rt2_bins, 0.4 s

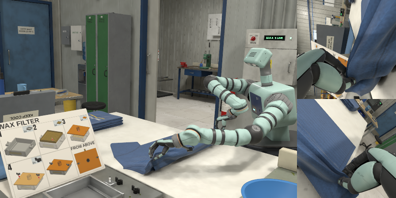R 345 43 878, 5 -5 -100, 73 -68 8, 1, tips 12 35 103, 15 49 105, 3 48 104. L 744 485 880, 55 30 -78, -75 59 -30, 1, tips 14 -36 103, 13 -51 105, 3 -48 104. Base. Camera 775 1710 1386, 0 -98 -19, -100 -1 3

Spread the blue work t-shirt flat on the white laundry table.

0 114 141 110 130 131 128 255 128 128 128 128 128 128 128 128 128 113 143 110 131 147 127 255 128 128 128 128 128 128 128 128 128 128 128 128
